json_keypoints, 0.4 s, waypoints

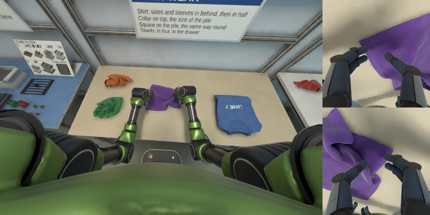R 564 -111 862, 0 1 -100, -87 -50 0, 38, tips 0 -28 146, 12 27 147, -12 27 147. L 533 122 862, 0 0 -100, 87 -50 1, 39, tips 0 29 145, 12 -27 146, -12 -28 146. Base. Head 3 63. Camera 96 3 1645, 45 2 -89, 5 -100 0
{"right": {"points": [563.6, -111.8, 981.8, 588.8, -96.6, 861.8, 538.3, -125.5, 861.7], "thumb": [0.0, -28.4, 145.5], "index": [11.5, 26.6, 146.7], "middle": [-11.5, 27.0, 146.5]}, "left": {"points": [532.9, 122.8, 982.0, 559.1, 107.8, 862.1, 507.9, 137.2, 861.8], "thumb": [0.0, 28.5, 145.3], "index": [11.5, -27.4, 146.3], "middle": [-11.5, -27.7, 146.3]}, "base": [0.0, 0.0, 0.000], "head": [0.051, 1.099]}

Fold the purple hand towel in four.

{"right": {"points": [562.9, -111.5, 980.8, 588.2, -96.6, 860.9, 537.5, -125.1, 860.7], "thumb": [0.0, -28.1, 145.5], "index": [11.5, 26.9, 146.1], "middle": [-11.5, 27.8, 146.4]}, "left": {"points": [531.6, 122.6, 980.7, 557.4, 107.9, 860.8, 506.2, 136.7, 860.6], "index": [11.5, -28.5, 146.4], "middle": [-11.5, -28.7, 146.1]}, "base": [0.2, 0.0, 0.000]}
